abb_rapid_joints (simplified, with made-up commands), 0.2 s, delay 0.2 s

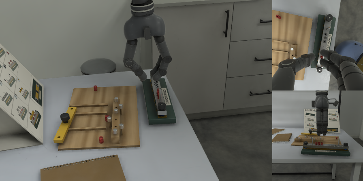R joints 115 14 -115 101 -70 23 -29, 720 30 113, -7 -4 -100, -91 -41 8, 13, tips 0 -18 177, 15 17 178, -15 17 178. Torso joints 451. Camera 504 907 553, 25 -84 -48, -96 -26 -3
MoveAbsJ [114.6,13.6,-115.3,100.5,-69.7,23.5,-29.4], v10, fine, tool0;
g_MoveTo 12.6;
Set_thumb [0.0,-18.3,176.8];
Set_index [15.2,16.7,178.2];
Set_middle [-15.2,16.9,178.4];
Set_torso [451.0];

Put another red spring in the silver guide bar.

MoveAbsJ [112.7,12.4,-113.7,96.5,-71.4,24.2,-13.9], v80, fine, tool0;
g_MoveTo 13.1;
Set_thumb [0.0,-18.4,176.8];
Set_index [15.2,16.8,178.3];
Set_middle [-15.2,16.8,178.4];
